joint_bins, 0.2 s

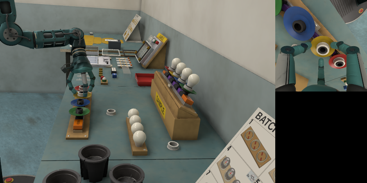R joints -30 -3 96 -43 -92 -86, 374 75 881, 9 -1 -100, -42 90 -4, 62, tips 0 -39 152, 34 20 152, -34 20 152. Torso joints 835. Base. Camera 643 -1067 1318, -2 94 -34, 100 5 7

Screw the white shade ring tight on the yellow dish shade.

130 130 125 127 131 128 109 128 128 128 128 128 128 128 128 128 128 128 128 128
